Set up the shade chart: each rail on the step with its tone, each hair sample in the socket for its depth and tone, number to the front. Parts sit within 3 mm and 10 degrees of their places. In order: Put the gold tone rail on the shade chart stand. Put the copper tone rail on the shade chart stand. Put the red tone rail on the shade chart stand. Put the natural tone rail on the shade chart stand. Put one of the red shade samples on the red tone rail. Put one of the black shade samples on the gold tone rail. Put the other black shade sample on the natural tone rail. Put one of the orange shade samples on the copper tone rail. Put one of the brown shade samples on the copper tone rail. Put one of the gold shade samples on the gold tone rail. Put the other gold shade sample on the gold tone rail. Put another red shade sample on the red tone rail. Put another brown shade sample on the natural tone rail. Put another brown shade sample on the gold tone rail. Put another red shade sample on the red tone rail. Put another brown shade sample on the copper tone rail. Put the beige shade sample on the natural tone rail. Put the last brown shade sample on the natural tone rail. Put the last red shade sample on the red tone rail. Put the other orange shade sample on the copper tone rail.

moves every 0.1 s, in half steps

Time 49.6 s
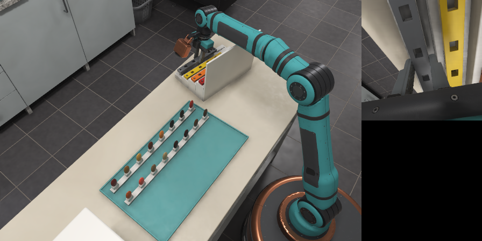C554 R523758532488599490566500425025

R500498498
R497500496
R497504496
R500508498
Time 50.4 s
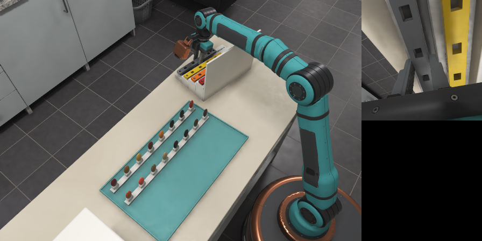C554 R522760532489599490566500424025

R500512500
R500510498
R500506498
hold
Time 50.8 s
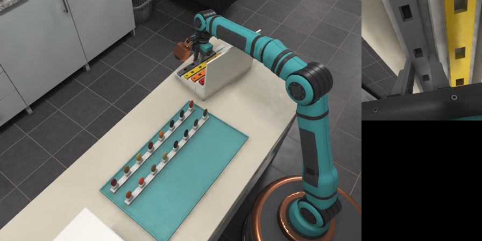C554 R522763532489599490566500424025

hold
R500498500
R500498500502500500510
R500498500502500500503
hold
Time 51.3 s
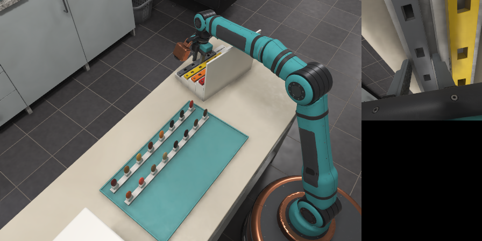C554 R522763533489599491566500425035

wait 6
R500498498
hold
hold
R500484498
R500470498
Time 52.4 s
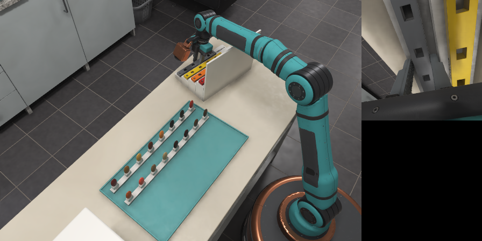C554 R522763533489599491566500425029

R500458498
R499454496500502500500
R498446486500508498500
R498434472499516494510
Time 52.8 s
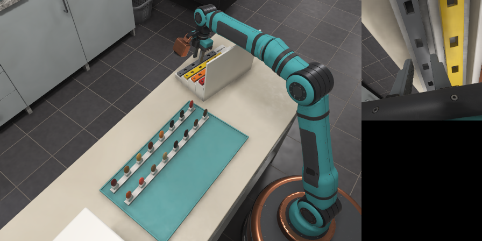C554 R522756532489599491565500424028

R494430442500530488500
R490432415502546482500
R485446389501558478500
R485460379500564474500
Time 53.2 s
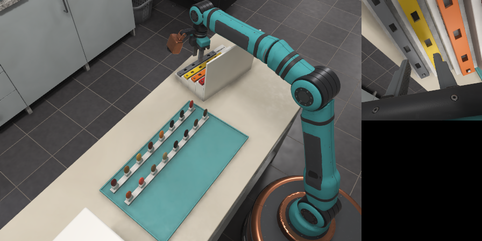C554 R520743518497600493542495409038

R485474375498566474500
R485482375500568474500
R487488373500568474500
R486490371500568472500
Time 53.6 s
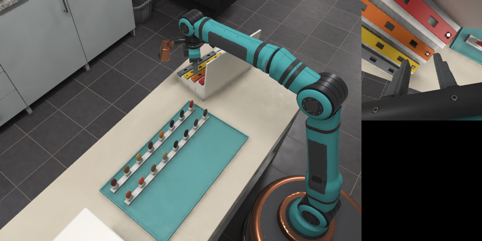C554 R518740498510599492504492400038

R484496371498570472500
R485502373498568474500
R486514381499564476500
R488526395499556478500
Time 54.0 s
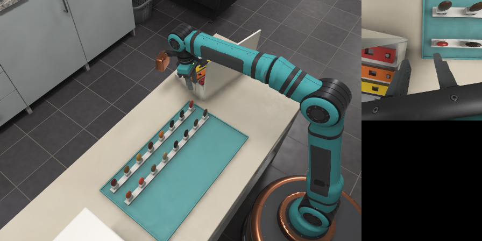C554 R515740471523596484455496411038

R490534427500540484500
R494534456499522492500
R500524482500510498500
hold
